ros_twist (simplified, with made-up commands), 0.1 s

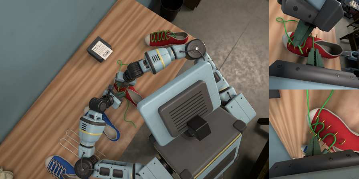R 553 95 92, 16 46 -87, -69 -57 -44, 1. L 495 110 93, -6 -70 -72, -98 -10 18, 3. Base. Camera 321 182 1175, 14 -13 -98, -64 -77 1

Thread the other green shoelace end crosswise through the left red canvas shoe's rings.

right_twist: {linear: {x: 0.003, y: -0.116, z: 0.019}, angular: {x: 0.25, y: 0.02, z: 0.00}}
right_gripper: {position: 0.000}
left_twist: {linear: {x: 0.000, y: 0.000, z: 0.000}, angular: {x: 0.00, y: 0.00, z: 0.00}}
left_gripper: {position: 0.000}
cmd_vel: {linear: {x: 0.000, y: 0.000}, angular: {z: 0.00}}
